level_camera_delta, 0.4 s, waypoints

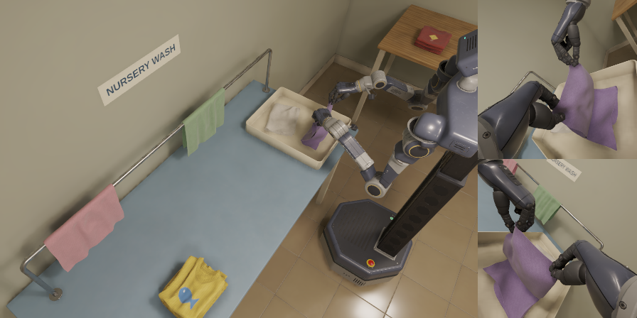R 513 1202 1314, -38 93 3, -92 -38 8, 0, tips 15 43 125, 24 48 125, 7 53 127, -10 43 56, -22 41 51. L 425 1222 1188, -17 91 38, 5 39 -92, 0, tips 16 -37 125, 26 -51 126, 7 -51 126, -10 -43 56, -22 -42 51. Base. Camera 2218, 2 79 61, 100 -3 0

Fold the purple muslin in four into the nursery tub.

R504446483500506496500t502516494i498494498m499490495r500500500l500500500 L504452482504500500500t501482493i495512495m499508496r500500500l500500500 B500500500
